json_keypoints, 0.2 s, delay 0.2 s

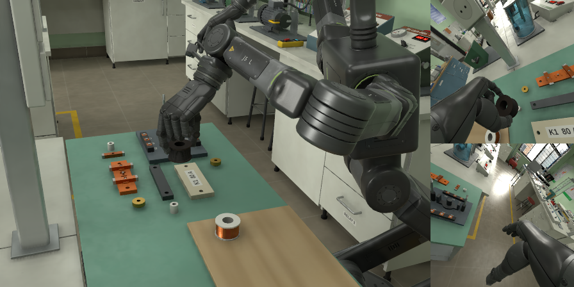R 414 -286 219, 0 0 -100, 100 0 0, 96, tips 15 -12 123, 21 106 124, 4 106 125, -13 107 122, -28 104 102. L 502 279 152, 0 -1 -100, -81 -58 0, 29, tips 15 -16 124, 15 -76 126, 6 -45 62, -11 -43 56, -22 -42 51. Base. Camera 436 1139 556, -1 -91 -42, -100 0 2
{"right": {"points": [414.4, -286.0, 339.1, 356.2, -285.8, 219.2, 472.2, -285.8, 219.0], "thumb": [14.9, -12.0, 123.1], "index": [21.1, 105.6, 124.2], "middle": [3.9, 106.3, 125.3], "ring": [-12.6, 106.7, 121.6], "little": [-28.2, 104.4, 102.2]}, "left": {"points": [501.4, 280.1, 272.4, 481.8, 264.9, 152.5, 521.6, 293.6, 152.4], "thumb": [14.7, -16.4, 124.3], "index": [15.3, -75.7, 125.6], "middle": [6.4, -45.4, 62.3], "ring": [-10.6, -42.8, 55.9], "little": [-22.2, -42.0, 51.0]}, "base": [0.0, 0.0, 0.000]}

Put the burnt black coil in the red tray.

{"right": {"points": [414.8, -285.4, 339.1, 356.5, -285.3, 219.2, 472.5, -285.3, 218.9]}, "left": {"points": [486.9, 380.4, 261.2, 474.2, 368.9, 141.3, 499.7, 391.3, 141.2], "thumb": [15.5, -34.4, 121.3], "index": [17.1, -57.5, 122.1], "middle": [6.5, -44.6, 62.8], "ring": [-10.8, -43.0, 55.7], "little": [-21.6, -41.6, 51.2]}, "base": [-0.1, 0.0, 0.000]}
